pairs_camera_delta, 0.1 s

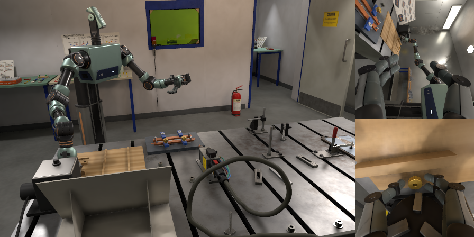R -522 282 1267, 6 99 9, 99 -7 9, 39, tips 0 -28 145, 12 28 147, -12 28 147. L -58 -229 1845, -52 35 -78, -12 -93 -34, 64, tips 0 41 146, 12 -40 147, -12 -40 147. Base. Camera 707, -4 -94 -34

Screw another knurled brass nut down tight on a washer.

R: position x=+0 y=+0 z=+0 rotation rx=-0.1 ry=+0.1 rz=+0.0 grip=-4 thumb thumb_x=+0 thumb_y=+3 thumb_z=+1 index index_x=+0 index_y=-4 index_z=+0 middle middle_x=+0 middle_y=-5 middle_z=+0 | L: position x=+0 y=+0 z=+0 rotation rx=+0.0 ry=-0.1 rz=+0.2 grip=-1 thumb thumb_x=+0 thumb_y=-1 thumb_z=+0 index index_x=+0 index_y=+0 index_z=+0 middle middle_x=+0 middle_y=+0 middle_z=+0
